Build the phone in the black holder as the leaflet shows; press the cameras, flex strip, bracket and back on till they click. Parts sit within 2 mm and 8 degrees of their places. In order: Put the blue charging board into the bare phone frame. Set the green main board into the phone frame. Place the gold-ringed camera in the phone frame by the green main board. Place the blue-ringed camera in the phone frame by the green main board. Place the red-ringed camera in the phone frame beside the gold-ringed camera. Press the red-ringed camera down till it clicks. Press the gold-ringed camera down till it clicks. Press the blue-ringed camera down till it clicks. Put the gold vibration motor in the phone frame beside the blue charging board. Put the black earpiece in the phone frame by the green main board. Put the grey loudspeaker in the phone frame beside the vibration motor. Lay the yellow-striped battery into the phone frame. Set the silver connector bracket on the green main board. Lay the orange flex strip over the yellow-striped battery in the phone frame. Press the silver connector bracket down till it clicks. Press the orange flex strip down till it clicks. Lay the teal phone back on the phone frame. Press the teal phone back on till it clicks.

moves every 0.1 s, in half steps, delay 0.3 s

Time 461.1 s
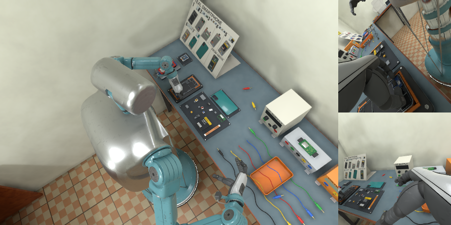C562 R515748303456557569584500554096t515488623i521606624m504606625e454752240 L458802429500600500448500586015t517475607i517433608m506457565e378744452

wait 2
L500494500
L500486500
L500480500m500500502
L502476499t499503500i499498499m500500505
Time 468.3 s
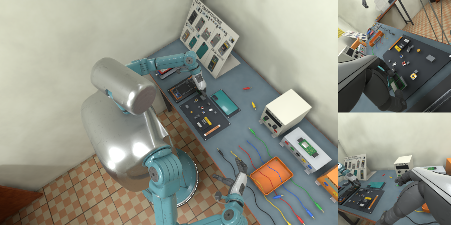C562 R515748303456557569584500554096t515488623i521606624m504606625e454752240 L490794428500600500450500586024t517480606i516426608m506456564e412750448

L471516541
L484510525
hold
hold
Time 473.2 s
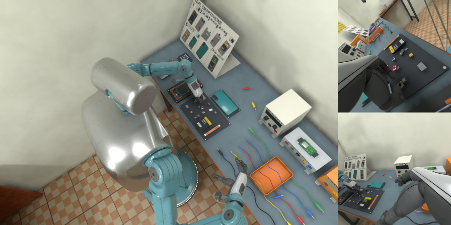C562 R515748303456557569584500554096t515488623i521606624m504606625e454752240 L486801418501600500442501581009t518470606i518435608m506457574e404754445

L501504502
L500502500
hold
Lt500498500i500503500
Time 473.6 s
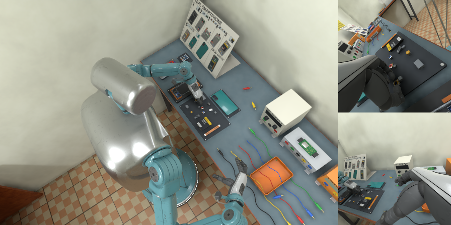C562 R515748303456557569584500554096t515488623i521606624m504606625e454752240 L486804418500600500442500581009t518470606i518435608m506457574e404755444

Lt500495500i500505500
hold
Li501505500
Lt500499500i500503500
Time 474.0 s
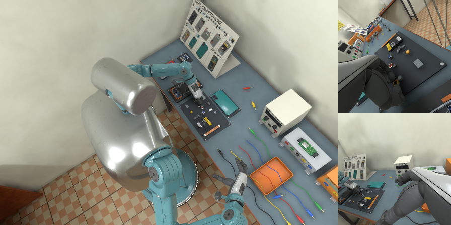C562 R515748303456557569584500554096t515488623i521606624m504606625e454752240 L486805418500600500442500581008t518469606i518437608m506457574e404755444

Lt500501499i500502499m500500499
Lt500499498i500503498m500500497
Li501503498
Lt501496498i501504498m500500497
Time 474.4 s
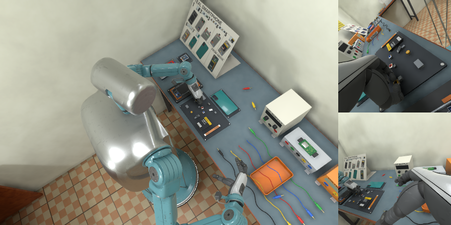C562 R515748303456557569584500554096t515488623i521606624m504606625e454752240 L486804418500600500442500581003t518467607i518440609m506457574e404755444

Lm500500497
Lt500497499m500500497
Lm500500497
L500496500m500500497
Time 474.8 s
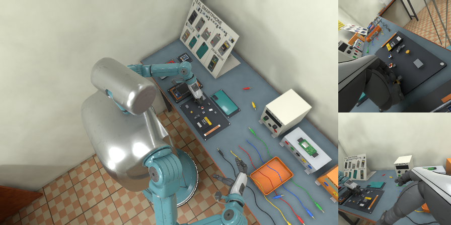C562 R515748303456557569584500554096t515488623i521606624m504606625e454752240 L486805418500600500442500581004t518467606i518440608m506456571e404755444

L500490500
L501484502m500499498
L500478500
L500472500
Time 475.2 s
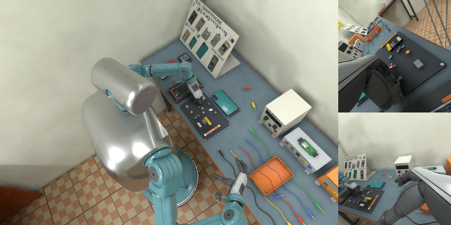C562 R515748303456557569584500554096t515488623i521606624m504606625e454752240 L485804418500600500442500581004t518467606i518441608m506456567e404755444

L500468500
L499470508
L496478521
L491486546498502501500
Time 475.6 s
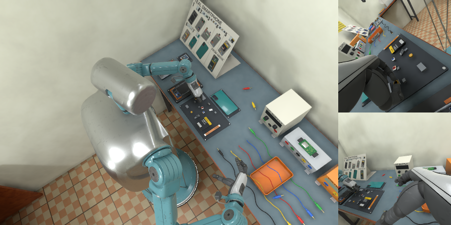C562 R515748303456557569584500554096t515488623i521606624m504606625e454752240 L486799419500600500442500581004t518467607i518441608m506455565e404754445

L488490574498504501500
L486494591500506500500
L484500601
L483508596500504500500
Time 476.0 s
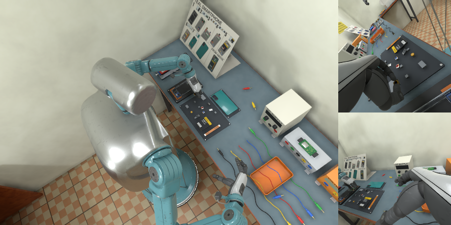C562 R515748303456557569584500554096t515488623i521606624m504606625e454752240 L484795425500600500442500582004t518467607i518441608m506455565e403751448

L485514589500504500500
L488518571
L492516550500502500500
L494510528
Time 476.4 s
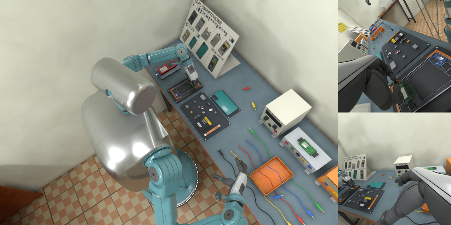C562 R515748303456557569584500554096t515488623i521606624m504606625e454752240 L481795445500600499445500584004t518467607i518441608m506455565e402747452

L497504513
L500502503
hold
hold
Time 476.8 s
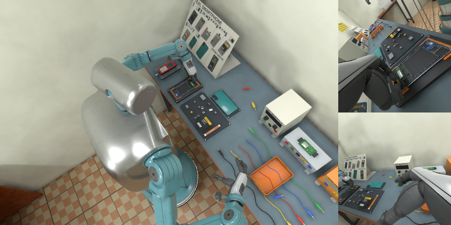C562 R515748303456557569584500554096t515488623i521606624m504606625e454752240 L479798454500600499446501584004t518467607i518441608m506455565e403745454

hold
L499506498502500499500
L500512497
L502516499
L502514499
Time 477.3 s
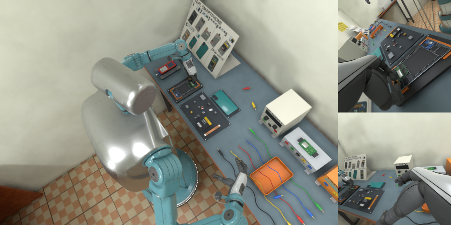C562 R515748303456557569584500554096t515488623i521606624m504606625e454752240 L479798454500600499446501584004t518467607i518441608m506455565e403745454

L500510500
L500506500i500503499m500500499
Lt500499500i500501500m500500499
Lt500501500i500499500m500500501
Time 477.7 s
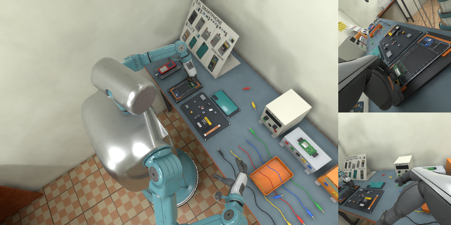C562 R515748303456557569584500554096t515488623i521606624m504606625e454752240 L479801454500600500446500584004t518467607i518441608m506455565e403746453

Lt500502500m500500501
Lt500503500i500497500
Lt500502500i500496500m500501503
Lm500501505
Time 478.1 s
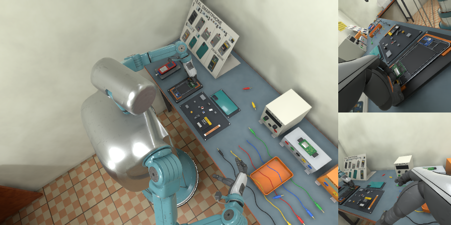C562 R515748303456557569584500554096t515488623i521606624m504606625e454752240 L479802454500600500446500584005t518468607i518440608m506455565e404746453

Lm500500506
Li499500500m500500505
Lm500500504
hold
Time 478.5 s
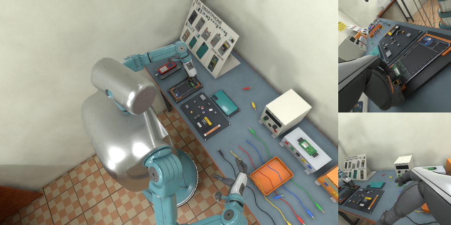C562 R515748303456557569584500554096t515488623i521606624m504606625e454752240 L479802454500600500446500584008t518470606i518436608m506456569e404746453

hold
L500494500
L500486500
L500478500
L500476497t500499500
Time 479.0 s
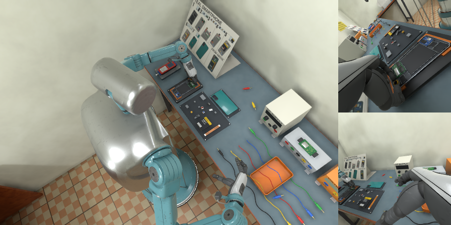C562 R515748303456557569584500554096t515488623i521606624m504606625e454752240 L479802454500600500446500584009t518470606i518436608m506457574e404746453

L503478485i500501500
L509482467501500502500
L515482439
L522480416
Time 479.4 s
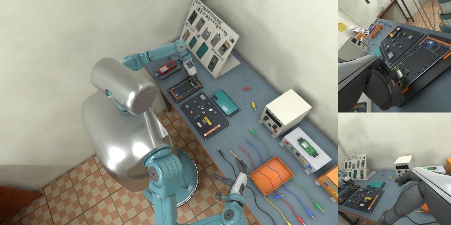C562 R515748303456557569584500554096t515488623i521606624m504606625e454752240 L480798454501600500446500584008t518470606i518436608m506456574e403745454

L525484403
L528488398499502498500
L527494396
L527500393
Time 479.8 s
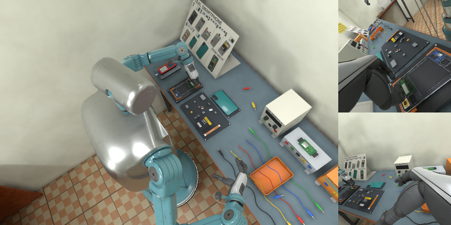C562 R515748303456557569584500554096t515488623i521606624m504606625e454752240 L482794443500600501446499584007t518469606i518437608m506456574e403746453

L528508395
L528514398
L524518406
L522520418
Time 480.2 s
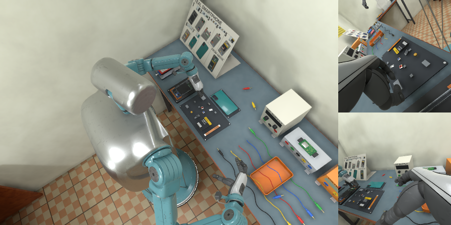C562 R515748303456557569584500554096t515488623i521606624m504606625e454752240 L488792421500600501447500585007t518469606i518437608m506456574e408751447

L515518439500502500500
L510514461
L506508482
hold
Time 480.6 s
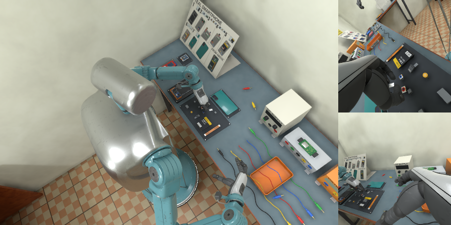C562 R515748303456557569584500554096t515488623i521606624m504606625e454752240 L494796402500600501447500585007t518469606i518437608m506456574e415756439

L500500500
hold
hold
L498510501
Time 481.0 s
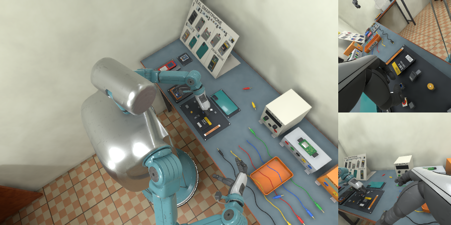C562 R515748303456557569584500554096t515488623i521606624m504606625e454752240 L495798396500600501448500585007t518469606i518437608m506456574e417757437

L500518503
L500520503498500501500
L500518500
L500514500
L500510500
hold
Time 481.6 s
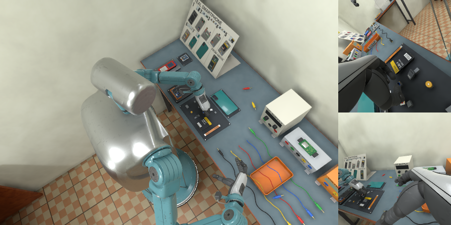C562 R515748303456557569584500554096t515488623i521606624m504606625e454752240 L495800397500600500448500585007t518469606i518437608m506456574e417758436

L500502500
Lt500498500i501503500
Lt500496500i501505500
Li501505500
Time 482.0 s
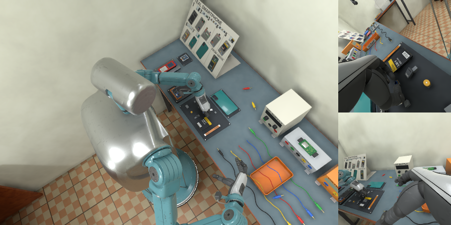C562 R515748303456557569584500554096t515488623i521606624m504606625e454752240 L495803397500600500448500585007t518469606i518437608m506456574e416758436

Lt500497500i500505500
Lt500498500i500505500
Lt500501500i500501500
Lt500500498i500502498m500500499
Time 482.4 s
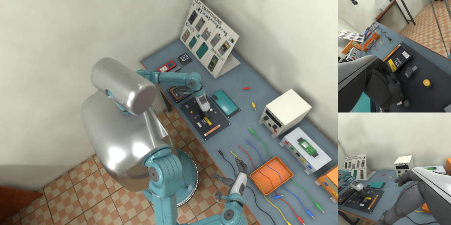C562 R515748303456557569584500554096t515488623i521606624m504606625e454752240 L495803397500600500448500585002t518466607i519442608m506456574e416758436

Lt500498498i501503497m500500497
hold
Lt501496499i501504499m500500497
Lt500496498m500500497
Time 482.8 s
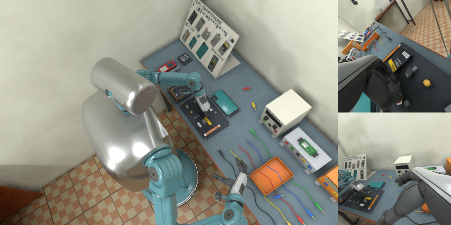C562 R515748303456557569584500554096t515488623i521606624m504606625e454752240 L495803397500600500448500585001t518466606i518443608m507456573e416758436

Lm500500497
Li500504498m500500497
hold
L500498500m500500497
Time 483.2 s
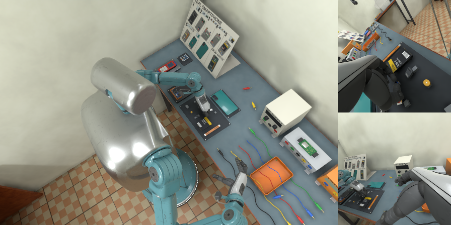C562 R515748303456557569584500554096t515488623i521606624m504606625e454752240 L495803397500600500448500585001t518466607i519444608m507456569e416758436

L500490500
L500482500
L500478500
L499478508
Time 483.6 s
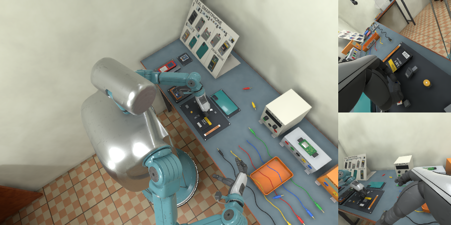C562 R515748303456557569584500554096t515488623i521606624m504606625e454752240 L495802397500600500448500585001t518466606i518444608m507456566e416758436

L496480524
L492482548
L489482573
L486484594500498500500
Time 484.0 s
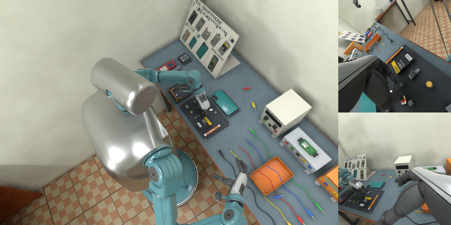C562 R515748303456557569584500554096t515488623i521606624m504606625e454752240 L495798398500600500448500585001t518466606i518444608m507456565e417757437

L482488602
L480496606
L481504608
L482512602
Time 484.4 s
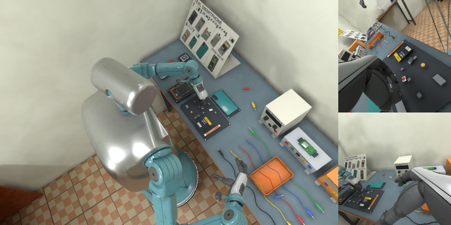C562 R515748303456557569584500554096t515488623i521606624m504606625e454752240 L492794413500600500447500585001t518466606i518444608m507456565e413754443

L483516591
L488518571
L492516550
L495510529
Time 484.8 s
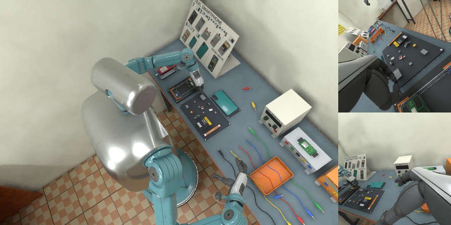C562 R515748303456557569584500554096t515488623i521606624m504606625e454752240 L488796435500600499447500585001t518466606i518444608m507456565e408749449

hold
hold
hold
hold
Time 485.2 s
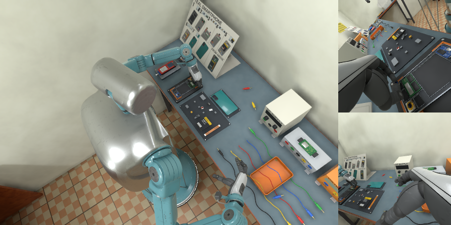C562 R515748303456557569584500554096t515488623i521606624m504606625e454752240 L486798444500600499447500585001t518466606i518444608m507456565e408747451

L502508499
L500514497500502500500
L500516497
L502514499500502500500
L500510500
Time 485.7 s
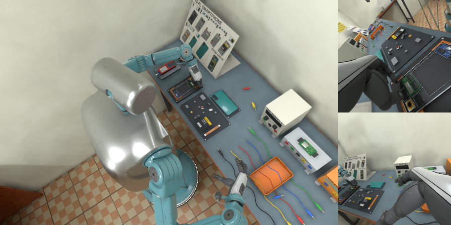C562 R515748303456557569584500554096t515488623i521606624m504606625e454752240 L487799444500600500447500585001t518466606i518444608m507456565e408747451

L500506500t501498499i501503498m500499499
Lt500499500i500501500m500499500
Lt500501500i500499500m500501500
Lt500502500i500498500m500501501
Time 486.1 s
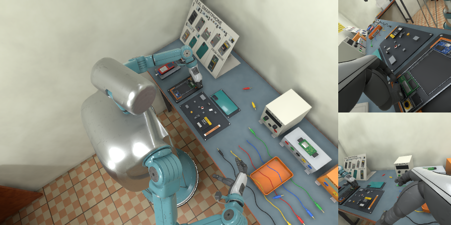C562 R515748303456557569584500554096t515488623i521606624m504606625e454752240 L487802444500600500448500586001t518466606i518444608m507456565e409748450

Lt500502500i500497500
Lt500503500i500497500
Lt500501500i499497500
hold
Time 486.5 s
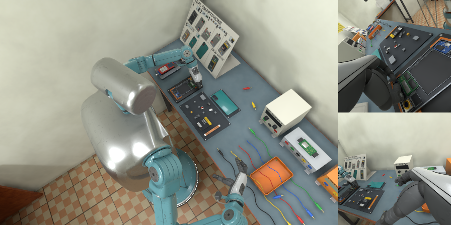C562 R515748303456557569584500554096t515488623i521606624m504606625e454752240 L487802444500600500448500585003t518468607i519443608m507457565e409748450

Lt500499500i499498501
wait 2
L500494500
L500486500
L500478500i500498500m500500502
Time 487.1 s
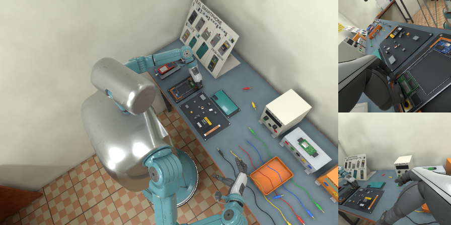C562 R515748303456557569584500554096t515488623i521606624m504606625e454752240 L487802444500600500448500585005t518469607i518440608m507457565e409748450

L500476497t500502500i500497499m500500505
L503480487499502498500t500503500i500496499m500500506
L506486472499504498500m500500506
L508488450499506498500i500499500
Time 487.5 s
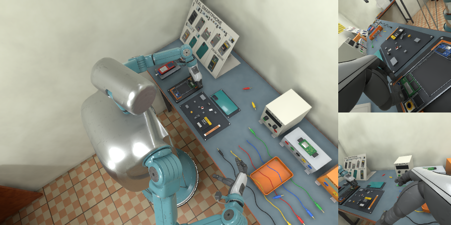C562 R515748303456557569584500554096t515488623i521606624m504606625e454752240 L487799444500600500448500585006t518468607i518438609m507457567e409747451

L513488430497508500500
L516490418496510498500
L516494415496510498500
L515502413496510498500m500500501
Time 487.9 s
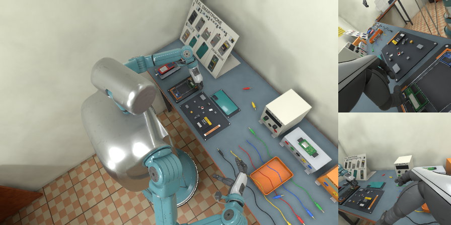C562 R515748303456557569584500554096t515488623i521606624m504606625e454752240 L488795436501600499451501587010t518471607i518435608m507457573e409748450

L516508415495510497500
L516514421496508498500
L512516432496508498500
L508516450
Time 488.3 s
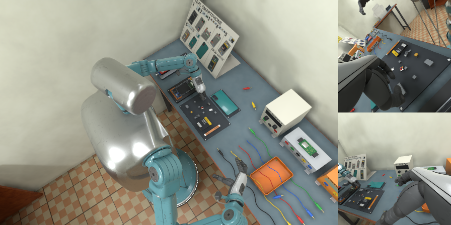C562 R515748303456557569584500554096t515488623i521606624m504606625e454752240 L492795419502600496457504590010t518471607i518435608m507457574e412751446

L506512467497504500500
hold
L502502496
hold
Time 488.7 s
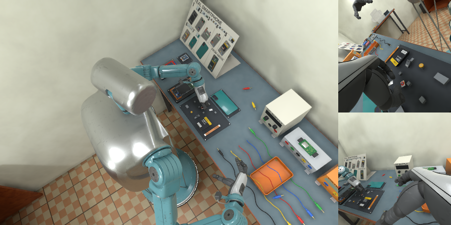C562 R515748303456557569584500554096t515488623i521606624m504606625e454752240 L494798406503600494462507592010t518471607i518435608m507457574e416755441

hold
L498510501
L498522501
L498526501
L500524500
L500516500
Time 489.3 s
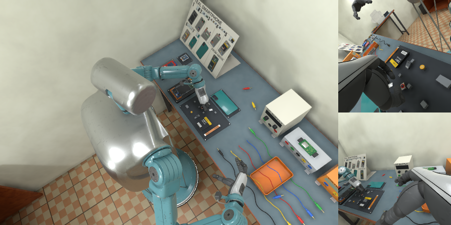C562 R515748303456557569584500554096t515488623i521606624m504606625e454752240 L494799405503600493462507592010t518471607i518435608m507457574e417755440

L500512500
hold
L500504500
hold
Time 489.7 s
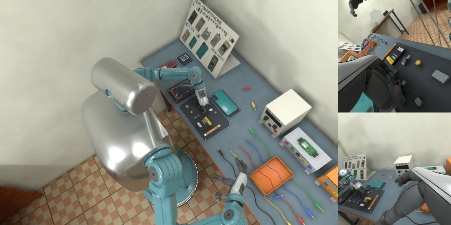C562 R515748303456557569584500554096t515488623i521606624m504606625e454752240 L494804405502600493462507592010t518471607i518435608m507457574e417756438

Lt500495500i501505500
hold
Li500505500
Lt500498500i500505500
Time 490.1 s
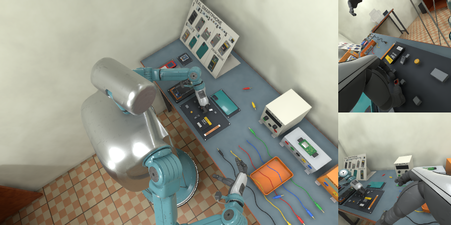C562 R515748303456557569584500554096t515488623i521606624m504606625e454752240 L494805405503600493462507592010t518471607i518435608m507457574e417756438

Lt500503499i500501499
Lt500500498i501503498m500500499
Lt500499498m500500497
Lt500497499i500504499
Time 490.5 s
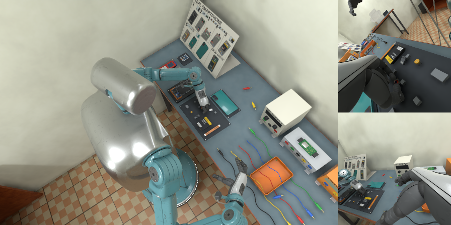C562 R515748303456557569584500554096t515488623i521606624m504606625e454752240 L494805405503600493462507592004t518467607i518440609m507457574e417756438

Lm500500497
Lm500500497
Li501504498m500500497
Lm500500497
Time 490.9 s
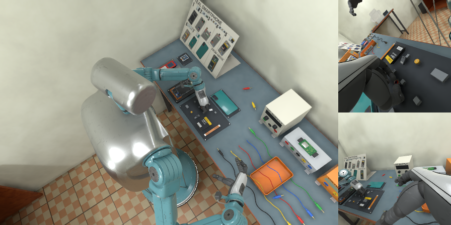C562 R515748303456557569584500554096t515488623i521606624m504606625e454752240 L494805405503600493462507592004t518468606i519441608m507457572e417756438

hold
Lm500500497
L500494500
L500488500
